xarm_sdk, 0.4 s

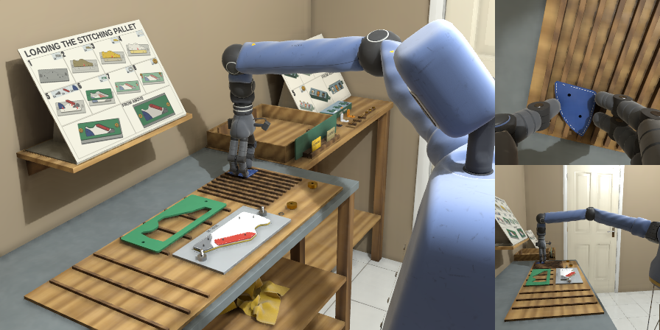R 887 -614 44, 0 1 -100, -20 98 1, 45, tips 0 -35 176, 15 33 178, -15 33 178. Base. Camera -132 906 826, 51 -77 -39, -84 -54 -3
arm.set_servo_cartesian([886.7, -614.4, 43.9, 179.6, 0.1, -168.7])
arm.set_gripper_position(252)
arm.move_thumb(0.0, -34.7, 176.5)
arm.move_index(15.2, 33.0, 178.3)
arm.move_middle(-15.2, 32.8, 178.0)
base.move(0.0, 0.0, 0.0)

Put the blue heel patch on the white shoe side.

arm.set_servo_cartesian([886.8, -613.6, 37.9, 179.6, 0.2, -168.7])
arm.set_gripper_position(192)
arm.move_thumb(0.0, -29.7, 176.5)
arm.move_index(15.2, 28.0, 178.3)
arm.move_middle(-15.2, 27.8, 178.0)
